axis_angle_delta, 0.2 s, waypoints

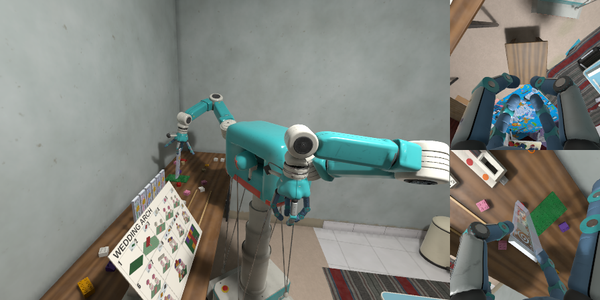R 280 -491 253, 15 -11 -98, -61 -79 0, 43, tips 0 -28 123, 93 0 111, 0 28 123, -91 0 113. L 285 411 359, 0 0 -100, -62 -79 0, 23, tips 0 18 123, 18 0 123, 0 -18 123, -18 0 123. Base. Camera 680 721 710, -49 -80 -33, -86 51 3

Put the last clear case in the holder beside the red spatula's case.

right position: 2.9 5.4 0.4; rotation: -0.35 -0.93 -0.15 1.2; gripper: 4.0; thumb: 0.0 0.2 -0.1; index: 0.0 0.0 0.0; middle: 0.0 -0.1 0.0; ring: -0.3 0.0 -0.4
left position: 0.0 0.0 0.0; rotation: -0.22 0.98 0.00 0.1; gripper: 2.3; thumb: 0.0 0.0 0.0; index: 0.0 0.0 0.0; middle: 0.0 0.0 0.0; ring: 0.0 0.0 0.0
base: 0.0 0.0 0.0
